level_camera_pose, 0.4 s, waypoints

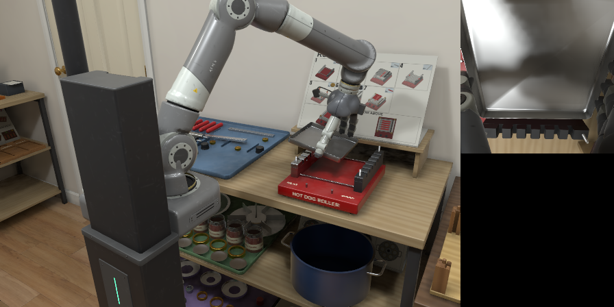R 303 480 1201, -19 97 15, 56 -2 83, 152, tips 0 -100 171, 30 101 172, 0 101 172, -30 101 171. Base. Camera 620, -2 39 92, 100 5 0
R576620550481597515556498583152t500500500i500500500m500500500r500500500 B500500500

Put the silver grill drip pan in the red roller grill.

R576621550481597515556498583152t500530511i500479508m500479508r500485506
